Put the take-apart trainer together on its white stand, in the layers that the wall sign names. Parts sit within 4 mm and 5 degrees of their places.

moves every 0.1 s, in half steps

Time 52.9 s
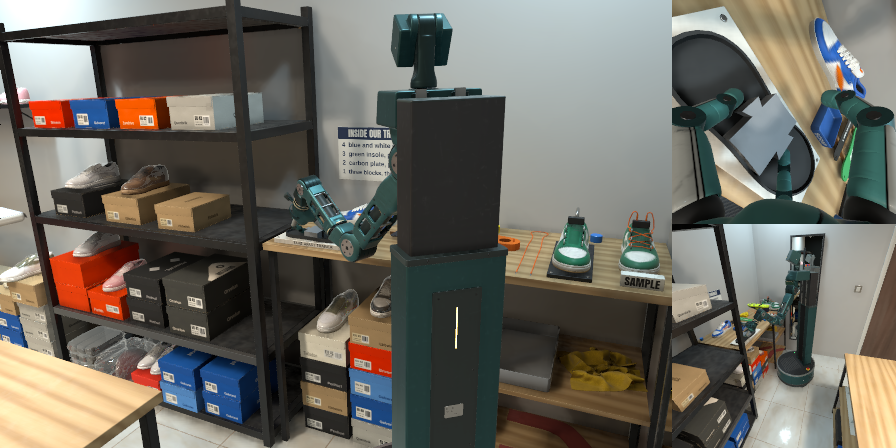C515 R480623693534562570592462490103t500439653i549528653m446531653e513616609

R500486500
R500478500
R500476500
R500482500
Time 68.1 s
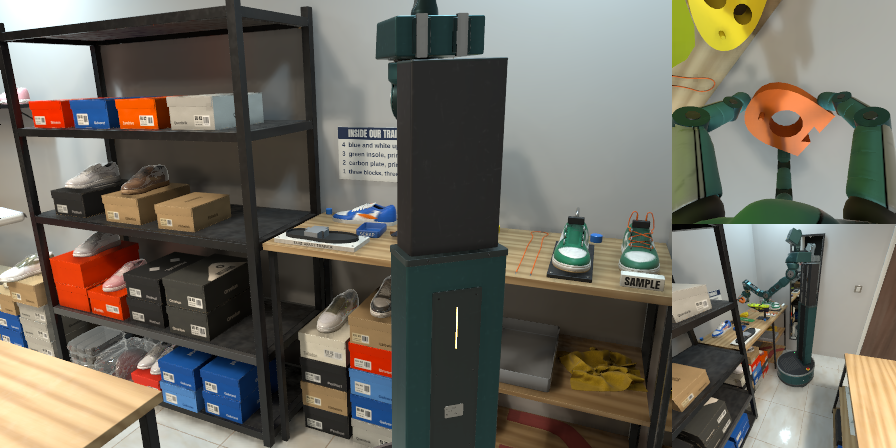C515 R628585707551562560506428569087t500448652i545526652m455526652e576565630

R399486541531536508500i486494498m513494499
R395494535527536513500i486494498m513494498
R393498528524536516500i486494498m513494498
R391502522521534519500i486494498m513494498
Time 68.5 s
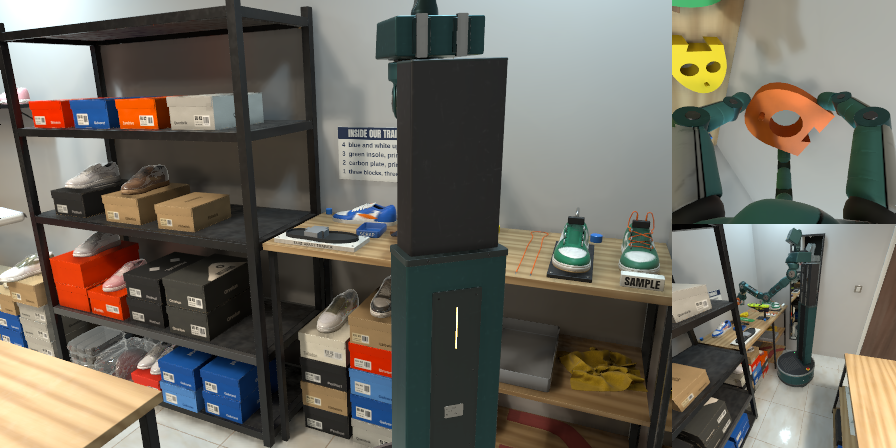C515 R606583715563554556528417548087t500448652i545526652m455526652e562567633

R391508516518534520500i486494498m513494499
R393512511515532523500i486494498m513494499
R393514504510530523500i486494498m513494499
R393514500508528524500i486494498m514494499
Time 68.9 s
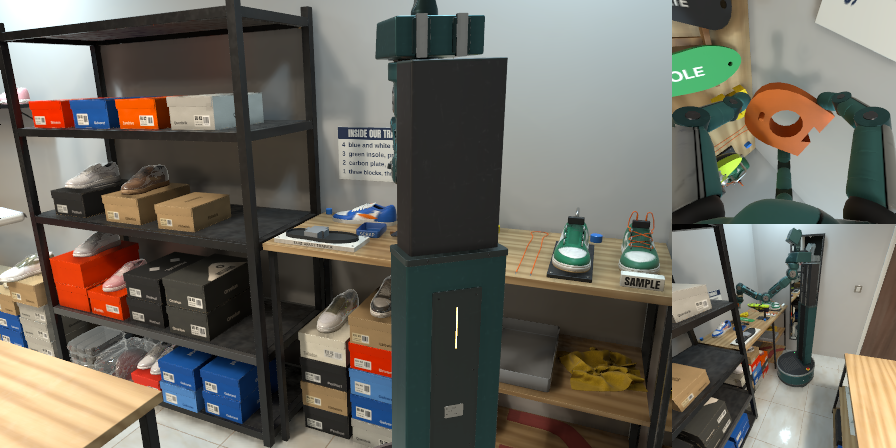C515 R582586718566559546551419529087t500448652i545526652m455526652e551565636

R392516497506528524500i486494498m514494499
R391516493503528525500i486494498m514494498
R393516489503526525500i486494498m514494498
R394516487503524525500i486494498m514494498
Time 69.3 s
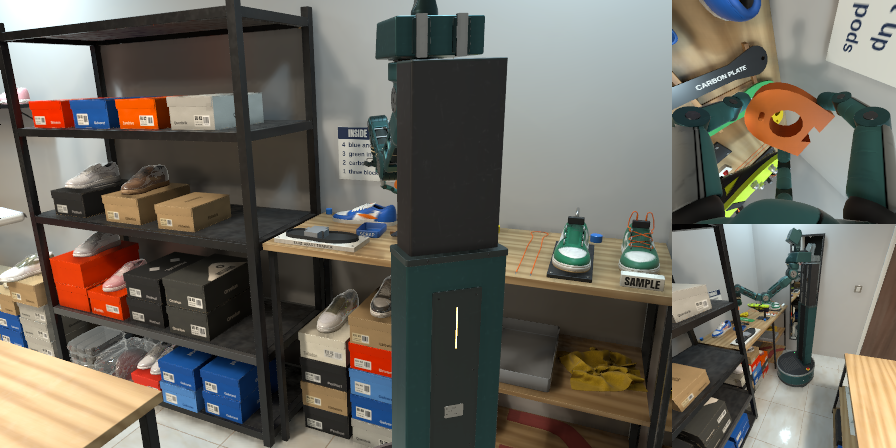C515 R558590716563569535569429514087t500448652i545526652m455526652e541562637

R396516486501522526500i486494498m513494499
R397518484500522528500i486494498m513494499
R395518483498522527500i485495498m513494498
R394516481498522527500i486495498m514494498
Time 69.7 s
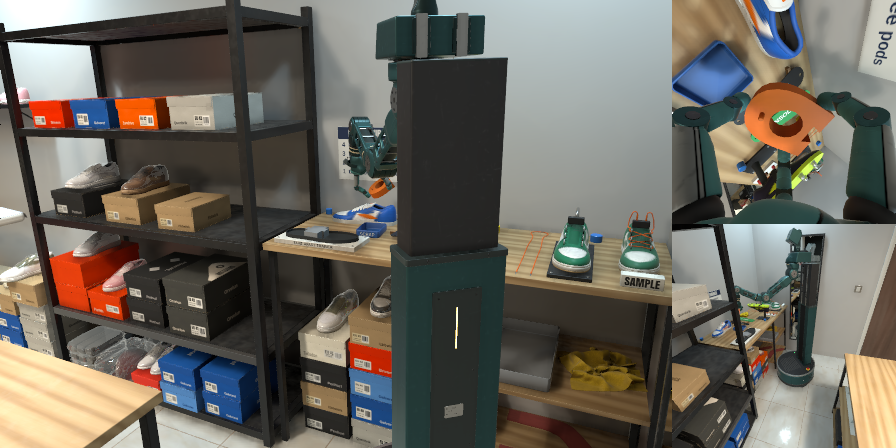C515 R534594713554580525583444500087t500448652i545526652m455526652e532560638

R394514481498522527500i486495498m514494498
R396516480496522526500i485495498m514494499
R396518480496522526500i485495498m514494499
R396518482496520528500i485495498m514495499
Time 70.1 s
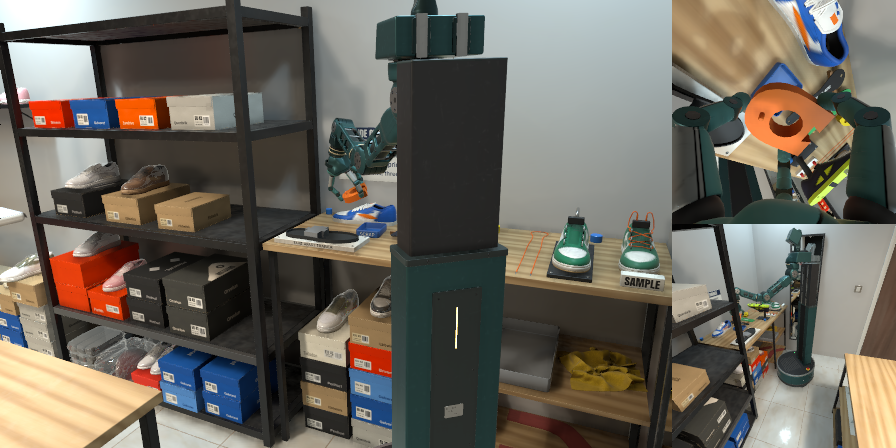C515 R511598708540590515591461486087t500448652i545526652m455526653e525557637

R398516482496520528500i485495498m514494498
R396516480496522528500i485495498m514494498
R396516480496522528500i485495498m514495498
R396516480496522528500i485495498m514495498
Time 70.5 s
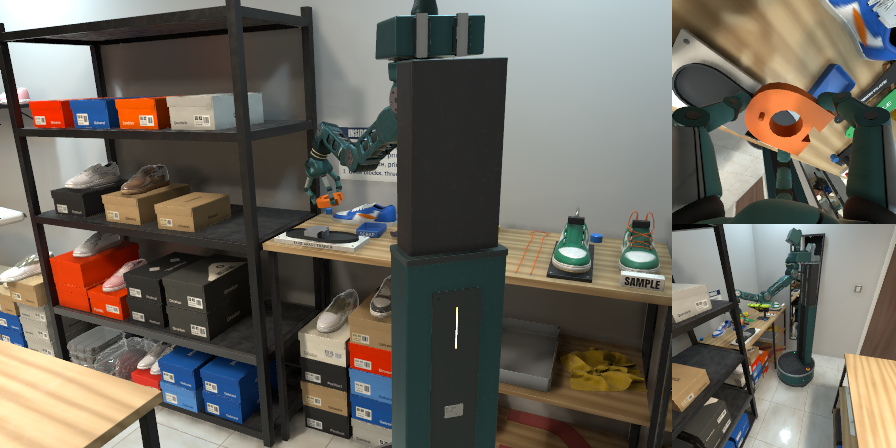C515 R487602704522597506594480472087t500448652i545526652m455526652e518555636

R400516481496522528500i485495498m514495498
R406516481494520526500i485495498m514495498
R425512484496516522500i485495498m514495499
R449508489498512516500i485495498m514495499
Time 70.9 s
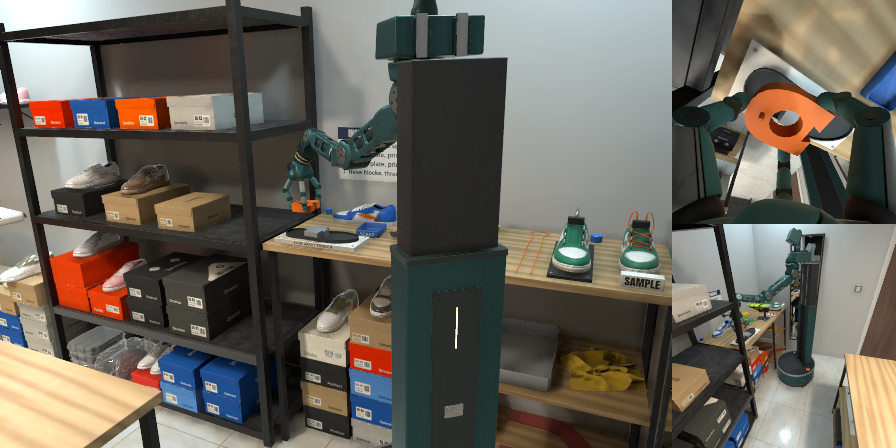C515 R468605700506600501591494459087t500448652i545526652m455526652e512553635

R472506494501506509500t500504500i485495498m514495498
R490502498500502504500i485495498m514495498
Ri485495498m514495498
Ri485495498m514495499
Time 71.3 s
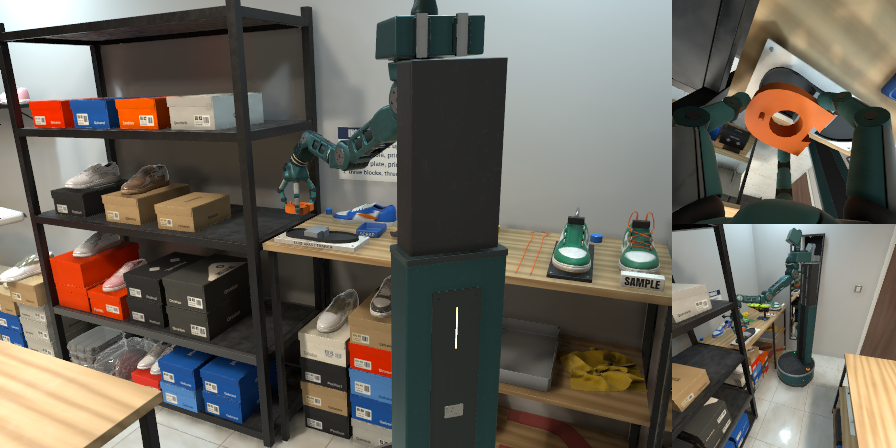C515 R463606699500600500590500456087t500448652i545526652m455526652e512553634

Ri485495498m514495499
Ri485495498m514495499
Ri485495498m514495498
R501508498i485495498m514495498e500510500
R500524500i485495498m514495498e500526500
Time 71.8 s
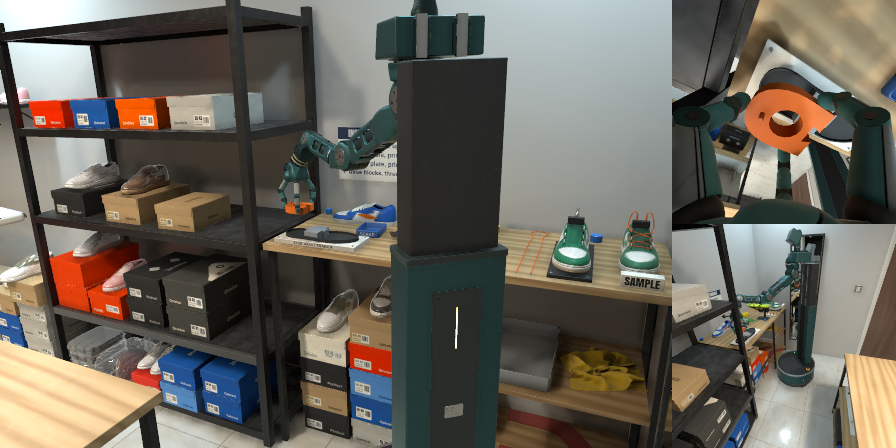C515 R463607699500600500590500456087t500448652i545526652m455526652e512554634

R500540500i485495498m514495499e500540500
R500546500i485495498m514495499e500544500
R500544500i485496498m514495499e500542500
R500532500i485496498m514495498e500538500
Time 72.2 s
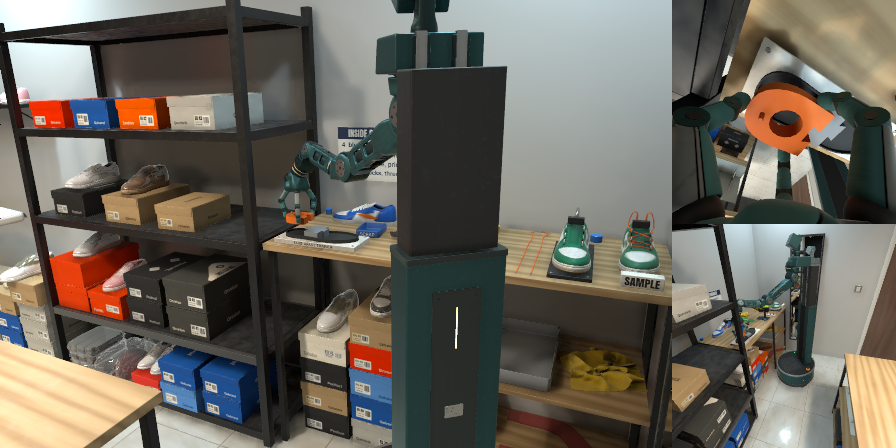C515 R463617699500600500590500456088t500448652i545526652m455526653e512563634

R500514500i485496498m515495498e499522502
Ri485496498m515495498
Ri485496498m514495498
Ri485496498m514495498
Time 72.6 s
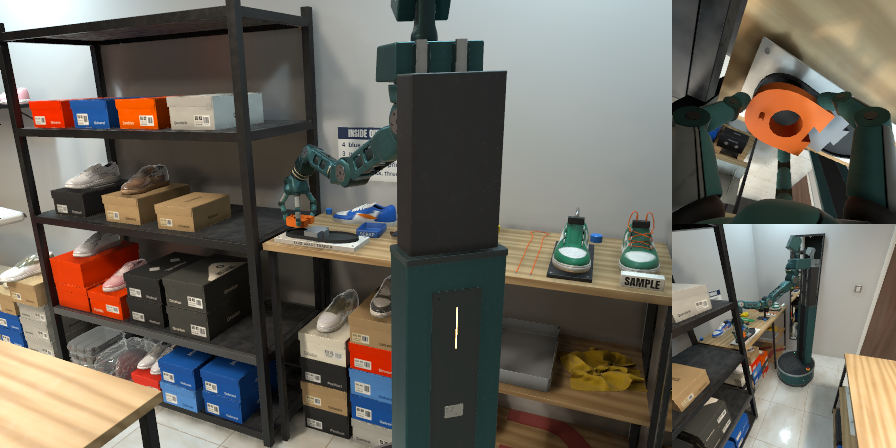C515 R463618699500600500590500456087t500448652i545526652m455526652e512566634

Ri485496498m514495498
Ri485496498m514495499
R500506500500502500500i485496498m514495499
R501510498i485496498m514495499
R501510498500502500500i485496498m515495498
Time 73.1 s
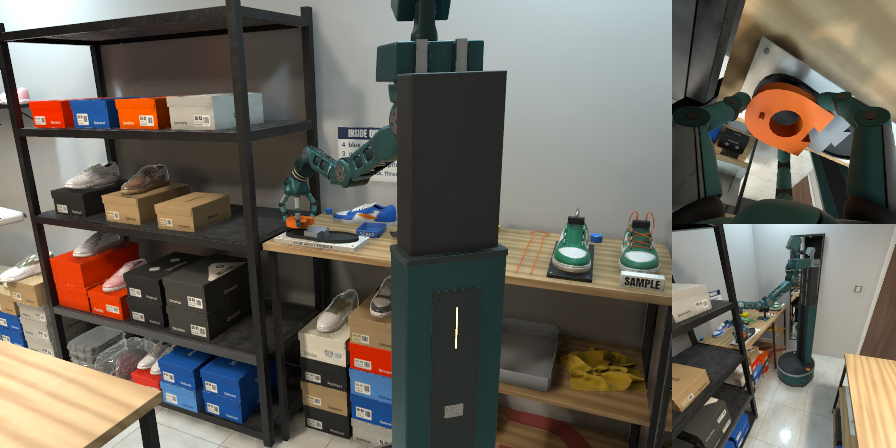C515 R463619699500600500589500455088t500448652i545526652m455526652e512566634

R501506498500502500500i485496498m515495498
R500506500i485496498m515495498
R500506500i484496498m515495498
R500506500i484496498m514495498
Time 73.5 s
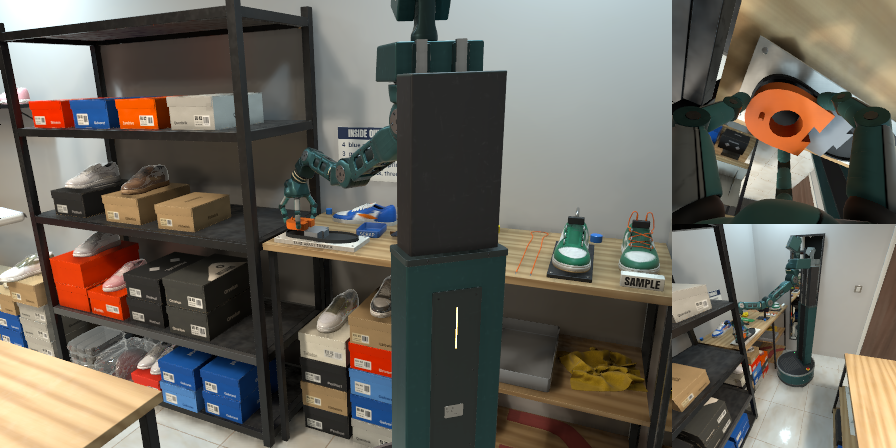C515 R463621699500600500589500454087t500448652i545526652m455526652e512566633

R500508500i485496498m514495499
R500510500i485496498m514495499
R501512498i484496498m514495499
R501514498i484496498m515495498
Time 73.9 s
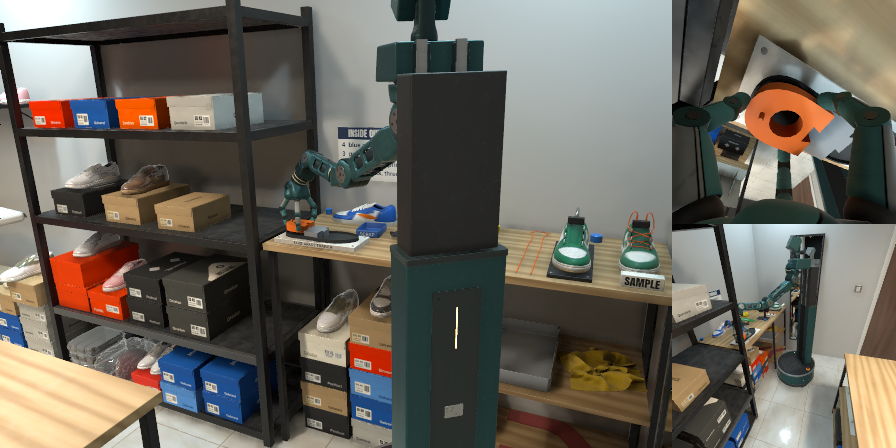C515 R463623699500600500589500454088t500448652i545526652m455526653e512567633

R501514498i484496498m515495498
R500510500i484496498m515495498
R500508500i485496498m515495498
R500510500t500503500i485496498m514495498
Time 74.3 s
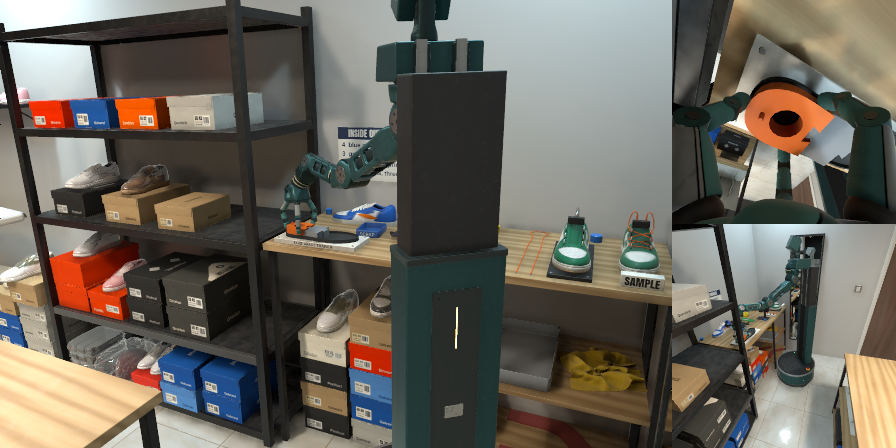C515 R463626698500600500589500454087t500448652i545526652m455526652e512567633

R500512500i485496498m514495499
R500508500i484496498m514495499
Ri484496498m514496499
Ri484496498m515495498
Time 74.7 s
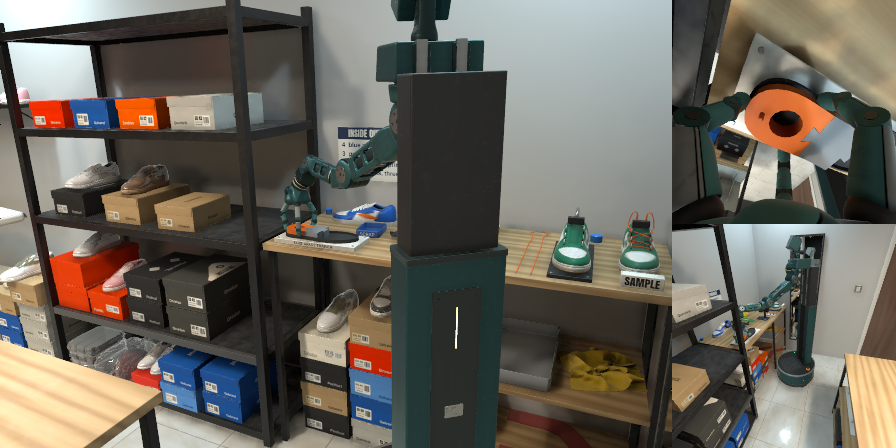C515 R463627698500600500589500454089t500447652i545526652m454526653e512567633

Ri484496498m515495498
Ri487496499m513496499
Rt500501500i494499500m505498500
Rt500499500i501500500m499500500
hold
Rt500498500i501501500m499501500
Rt500497500i502501500m498501500
Rt500495500i503502500m496502500
Ri503502500m496502500
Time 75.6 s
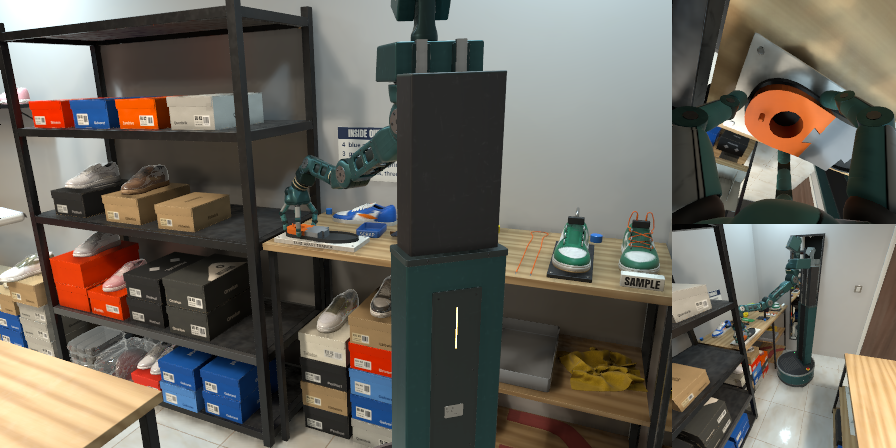C515 R463628698500600500589500454097t500443652i549528652m451528652e512567633

Rt500498500m498501500
hold
hold
R500492500
R500482500
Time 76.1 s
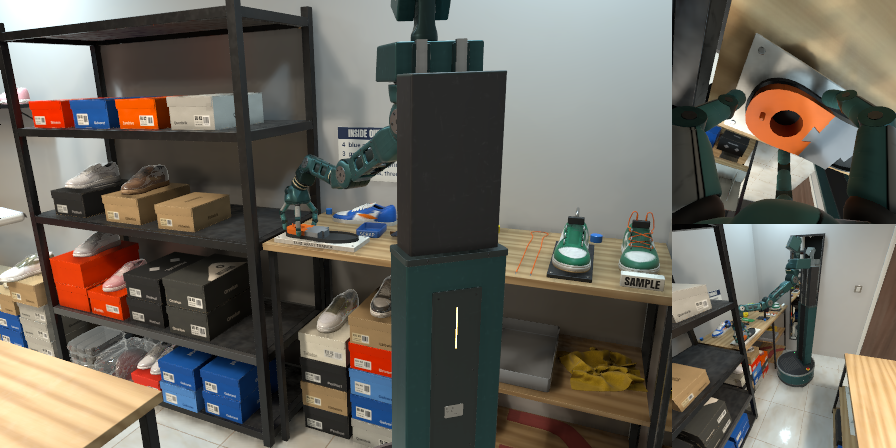C515 R463626698500600500589500454099t500442652i550529652m450529652e512567633

R500478500
R500478500
R500484500
hold
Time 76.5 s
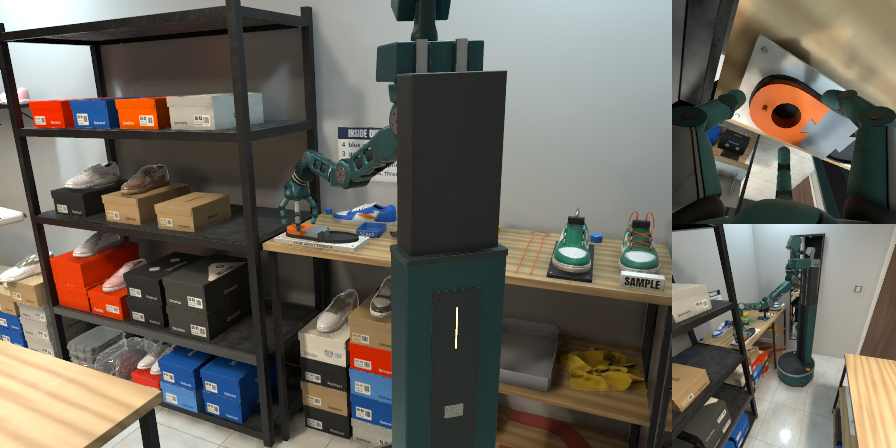C515 R463623698500600500589500454099t500442652i550529652m450529652e512567633

hold
hold
R501484498503496499500t500496500i504502500m497502500
R500470496505490498500t500490500i509505500m492505500
R501466485515474495500t500489500i510506500m490506500
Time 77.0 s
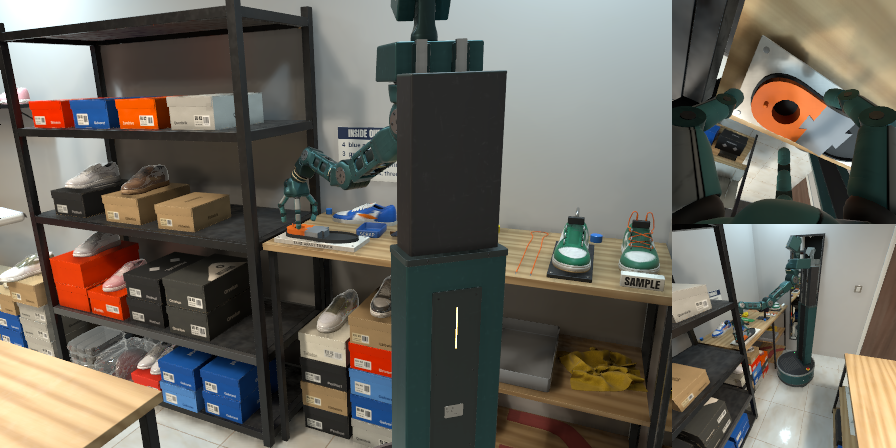C515 R463619698501600502590500457108t500437653i554531652m446531653e512568633

R502468477524460492500t500492500
R503474471530450490500
R504482467530448490500
R507488464530448490500
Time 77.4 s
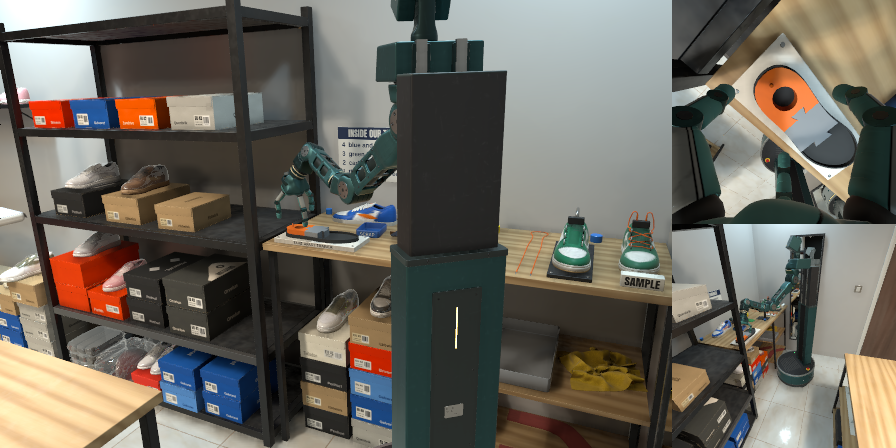C515 R464614693503597524600499491123t500430653i560535652m439535653e513578625

R511492461531446491500
R513494460531446491500
R514496458530448488500
R513496456531448486500
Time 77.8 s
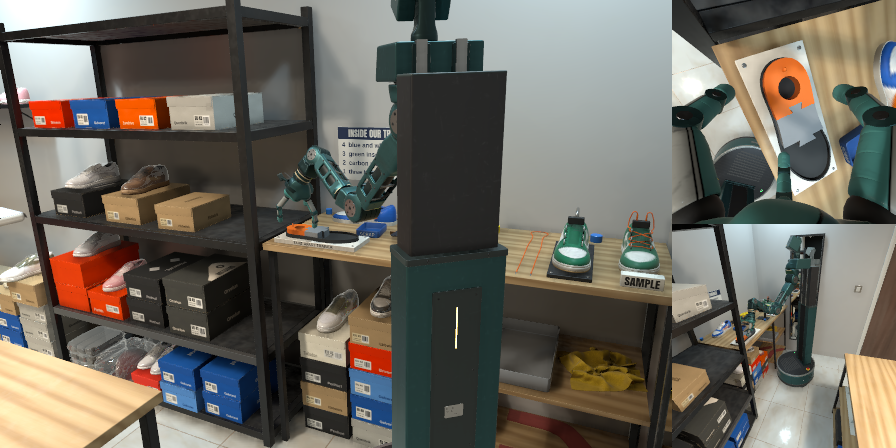C515 R466612685496589546595489530124t500430653i561535652m439535653e518589615

R511498455532448484500
R511498455532450484500
R513498454532450482500
R514498452533450481500
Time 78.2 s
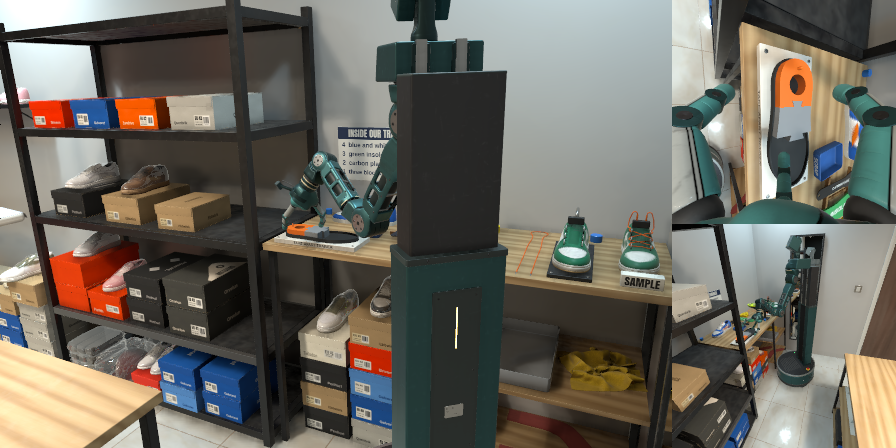C515 R468611675484576563575468558124t500430653i561535652m439535653e523598604

R512498451533452481500
R514498452533452481500
R513498454532452478500
R512496451532452478500
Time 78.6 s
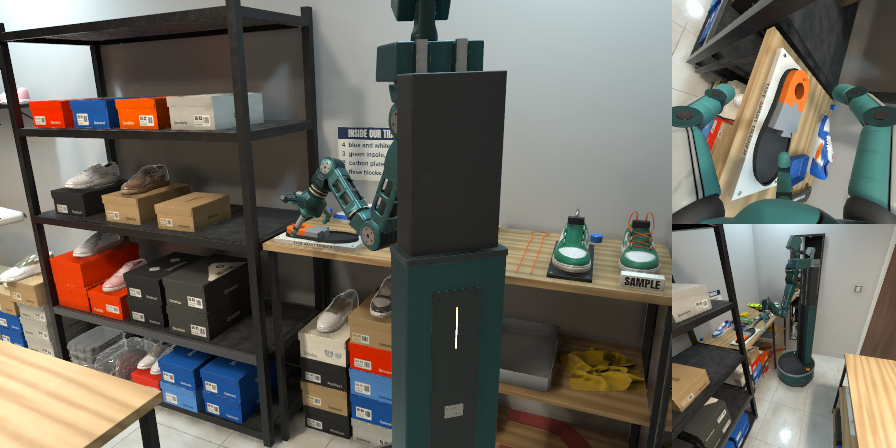C515 R471610665469562572544442569124t500430653i561535652m439535653e529604594

R512496451534452479500
R513496454531456480500
R511496459526462482500
R509498471520472486500
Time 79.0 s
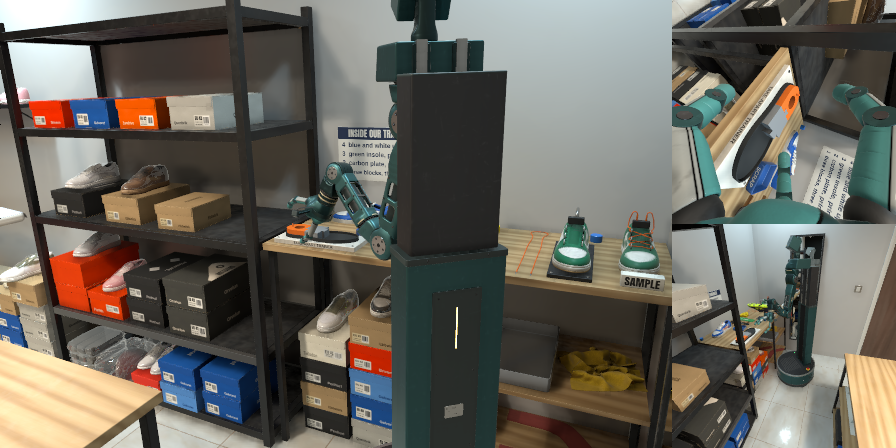C515 R473609654454551572511422562124t500430653i561535652m439535653e535607585

R505500482512482492500
R501500492506492496500
hold
hold
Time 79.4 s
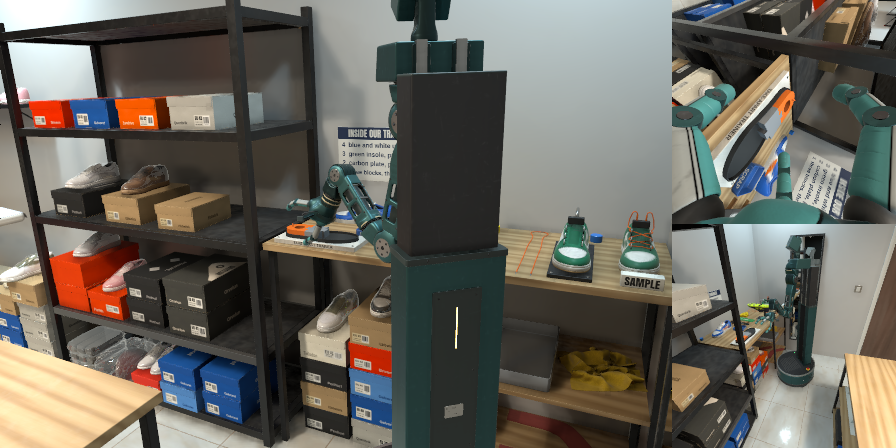C515 R474608652450549571503418558124t500430653i561535652m439535653e537608583

hold
B500500497
B500500488
B500500476
R501500503 B500500463
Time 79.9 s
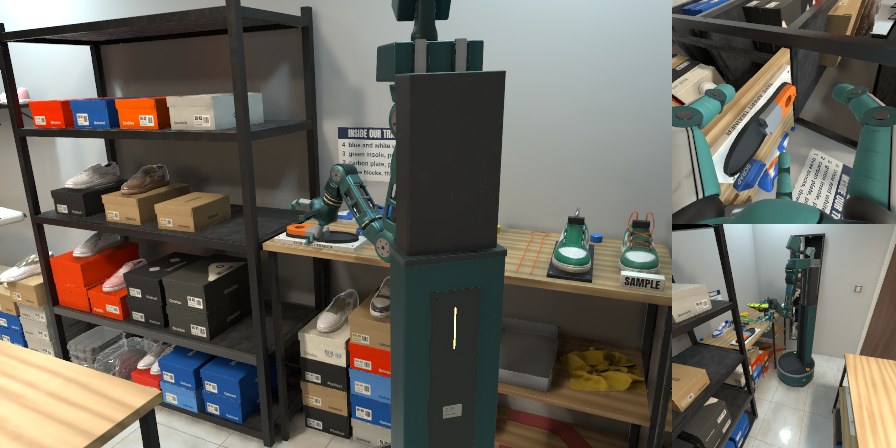C515 R477609655452549573505418558124t500430653i561535652m439535653e538608583

B500500451
R504500501 B500500442
B500500434
B500500429
